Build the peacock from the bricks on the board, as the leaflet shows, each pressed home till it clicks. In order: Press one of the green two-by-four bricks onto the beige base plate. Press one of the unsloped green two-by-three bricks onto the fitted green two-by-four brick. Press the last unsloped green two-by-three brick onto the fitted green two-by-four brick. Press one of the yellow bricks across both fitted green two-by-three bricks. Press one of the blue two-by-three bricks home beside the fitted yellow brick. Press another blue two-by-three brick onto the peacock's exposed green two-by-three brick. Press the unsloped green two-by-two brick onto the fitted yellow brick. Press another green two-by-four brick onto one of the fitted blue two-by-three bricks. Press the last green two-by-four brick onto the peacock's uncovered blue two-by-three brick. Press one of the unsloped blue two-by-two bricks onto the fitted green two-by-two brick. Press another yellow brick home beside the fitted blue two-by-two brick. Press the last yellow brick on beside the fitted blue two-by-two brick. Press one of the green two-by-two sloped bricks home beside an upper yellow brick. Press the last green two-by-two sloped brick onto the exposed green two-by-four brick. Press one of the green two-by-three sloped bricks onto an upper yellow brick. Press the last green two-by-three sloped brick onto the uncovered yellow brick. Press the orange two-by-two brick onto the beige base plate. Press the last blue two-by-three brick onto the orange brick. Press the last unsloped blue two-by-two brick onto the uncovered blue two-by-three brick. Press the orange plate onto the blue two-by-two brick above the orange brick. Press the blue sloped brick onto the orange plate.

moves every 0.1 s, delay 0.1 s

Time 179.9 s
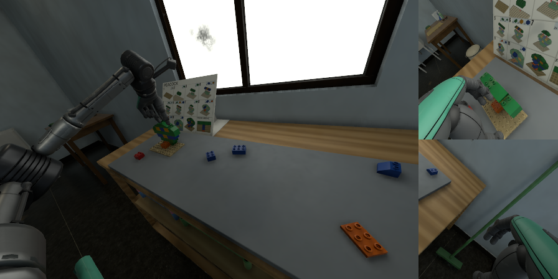C530 R622530214500600500547500588054t515512624i524581626m507581625r490540566l479539559e598541135 L455544371510599507553501415054t515488624i524419626m506419625r490459565l478460558e401527296 E535512

L563519479499527499500r500501501
L564519479499527499500e510498508
L564519479500527499500l500501501e513496510
L564519479500527499500e517496512
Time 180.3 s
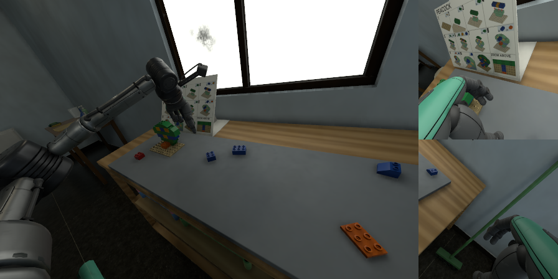C530 R622530214500600500547500588054t515512624i524581626m507581625r490540566l479539559e598541135 L483553362511599503516501401054t515488624i524419626m506419625r490460566l479461559e405526300 E535512

L564520480499527499500e522497514
L563519480499526499500e523497514
L555521482500523499500e522499512
L545523485500519499500
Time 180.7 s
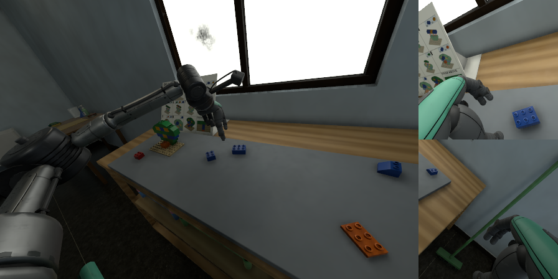C530 R622530214500600500547500588054t515512624i524581626m507581625r490540566l479539559e598540135 L506560355511599498483500401054t515488624i524419626m506419625r490460566l478461560e415524305 E535512

L528519491500512499500
L512515496500505499500
L504509499
hold
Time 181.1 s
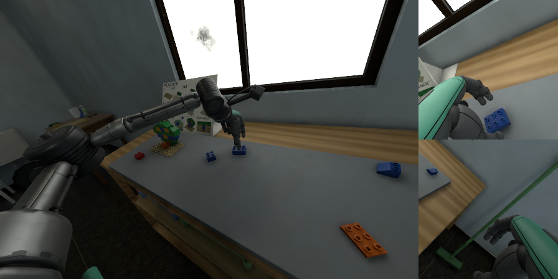C530 R622530214500600500547500588054t515512624i524581626m507581625r490540566l479539559e598541135 L514566352512599497472500404054t515488624i524419626m506419625r490460566l478461560e419526307 E535512

hold
hold
L499507502t500495500i500505500m500505500
L498515503
L498520503t500495500i500505500m500505500
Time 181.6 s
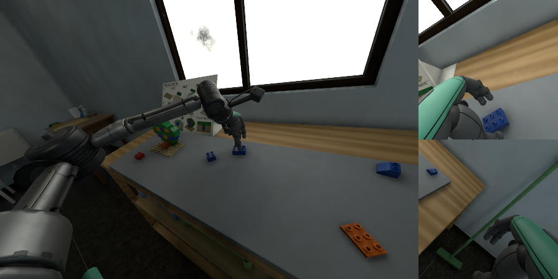C530 R622530214500600500547500588054t515512624i524581626m507581625r490540566l479539559e598541135 L514569353512599497472500404050t515486624i524421626m506421625r490460566l478461560e418528308 E535512

L499519501499500500500t500496500i500506500m500505500
L500513500t500496500i500506500m500505500
L500505499t500496500i500506500m500505500
L500501499t500496500i500506500m500505500
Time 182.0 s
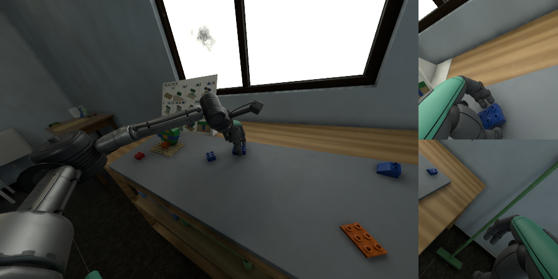C530 R622530214500600500547500588054t515512624i524581626m507581625r490540566l479539559e598541135 L513575353512599496472499404038t515481624i524428626m506428625r490460566l478461560e418529308 E535512

Lt500496500i500506500m500505500
Lt500496500i500506500m500505500
Lt499496500i500506500m500505500
Lt500499500i499502500m501500500
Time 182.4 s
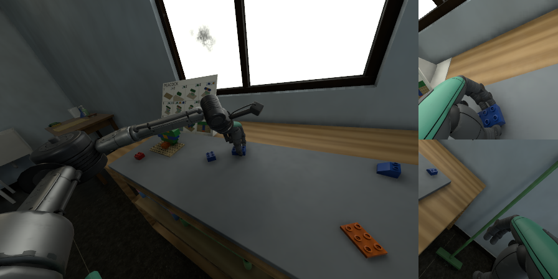C530 R622530214500600500547500588054t515512624i524581626m507581625r490540566l479539559e598541135 L513575353512599496472499404029t515478625i524434626m506433625r490460566l478461560e418529308 E535512

Lt500490498i499505498m500503498r500499499l501500499
Lt502480495i498509497m500507497r500500497l501500497
Lt502474493i498512496m499511496
L500498500r500500497
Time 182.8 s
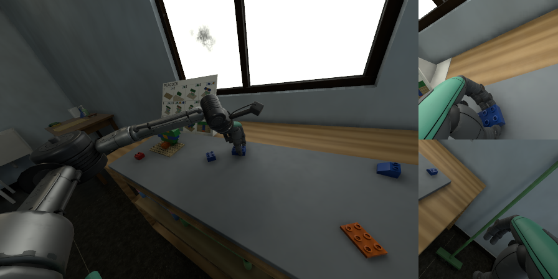C530 R622530214500600500547500588054t515512624i524581626m507581625r490540566l479539559e598541135 L513575353512599496472499404027t515476624i524435626m506434625r490460564l479461558e418529308 E535512

L500491500t503475493i498514496m499512496r500500497l501499497
L499481500
L498465500500499500500r500500497e501488499
L495453502500498500500m500511496r500499497l500500498e501483498
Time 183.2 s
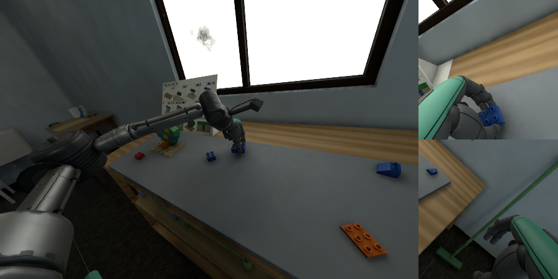C530 R622530214500600500547500588054t515512624i524581626m507581625r490540566l479539559e598541135 L513570353512599496473499404026t515476624i523435626m505435625r490460561l479460555e418527307 E535512

L484455504500494500500
L470465508500488500500t502475492r500499497l500500498
L454478513500482500500
L444487516500478500500
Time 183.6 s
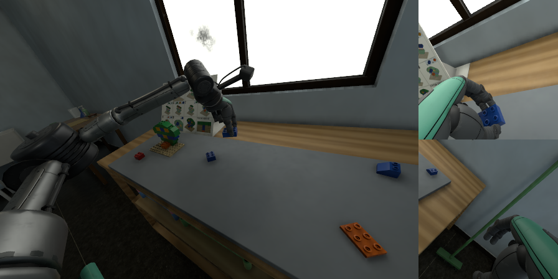C530 R622530214500600500547500588054t515512624i524581626m507581625r490540566l479539559e598541135 L504552356513599498485500401026t515476624i524435626m506435625r490459558l479460553e413524304 E535512

L439493517500476501500r500499499l500499499
L439494517500475501500
L438494517500475501500
L438494517500475501500r499499499l500499499
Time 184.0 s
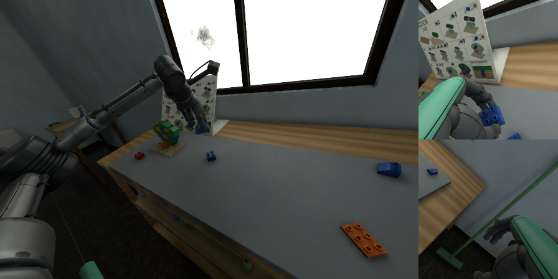C530 R622530214500600500547500588054t515512624i524581626m507581625r490540566l479539559e598541135 L477549363513599502521499402026t515476624i524435626m506434625r490458557l478459551e403527298 E535512

L438494517500475501500
L438494517500475501500
L438494517500475500500
L439494517500476501500
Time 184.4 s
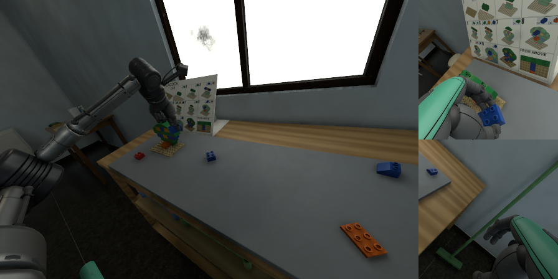C530 R622530214500600500547500588054t515512624i524581626m507581625r490540566l479539559e598541135 L451546370511599506555499417026t515476624i524435626m506434625r490458556l478458551e398530294 E535512

L442497517500477501500
L449502517501479501500e497499498
L465513515501484501500e499500500
L482524513500491501500e500502501
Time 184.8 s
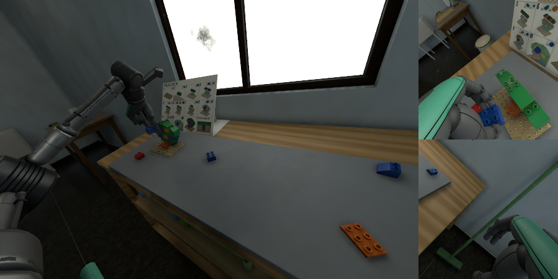C530 R622531214500600500547500588054t515512624i524581626m507581625r490540566l479539559e598541134 L428547377509599509579499438026t515476624i524435626m506434625r490458556l478458551e397531293 E535512

L496533513500496501500e501505503
L504534511e502504503
L505526507e501503503
L503516504e501501502
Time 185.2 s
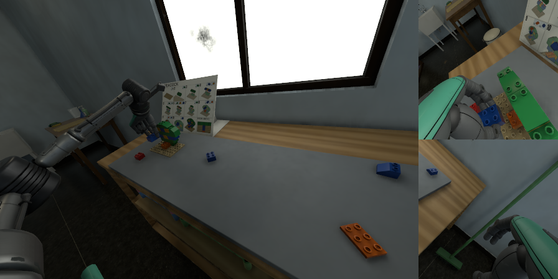C530 R622530214500600500547500588054t515512624i524581626m507581625r490540566l479539559e598541134 L426560382507599509582499443026t515476624i524435626m506434625r490458556l478458551e397532293 E535512

L501507502
hold
hold
L503503504501498500500
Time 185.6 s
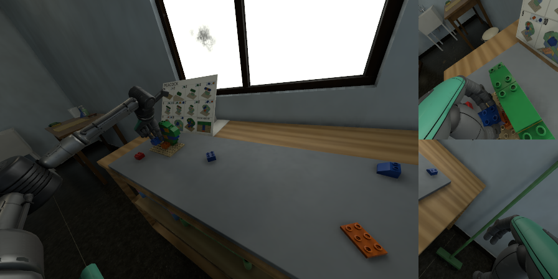C530 R622530214500600500547500588054t515512624i524581626m507581625r490540566l479539559e598541135 L426563383507599510582500443026t515476624i524435626m506434625r490458556l478458551e397532293 E535512

L505507508501496500500
L505508508
L504507506
L503506504
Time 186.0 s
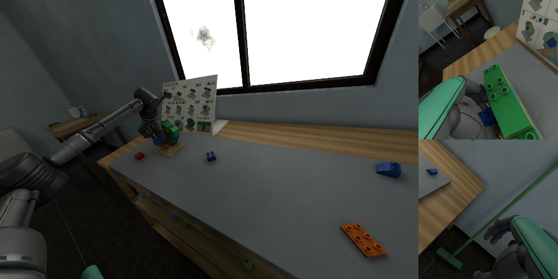C530 R622530214500600500547500588054t515512624i524581626m507581625r490540566l479539559e598541134 L428566386507599511584500446026t515476624i524435626m506434625r490458556l478458551e400531296 E535512

L502504503
L501503502
L501503501
L500503500
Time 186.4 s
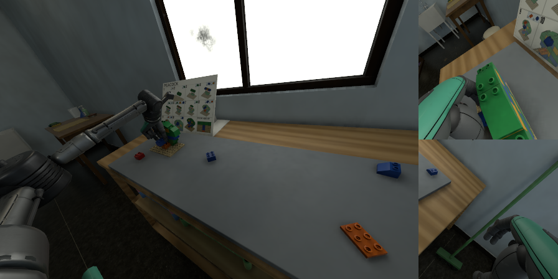C530 R622530214500600500547500588054t515512624i524581626m507581625r490540566l479539559e598541135 L429568387507599511584500446026t515476624i524435626m506434625r490458556l478458551e401531297 E535512

L500503499
L500504500
L499505500
L499508500499500500500
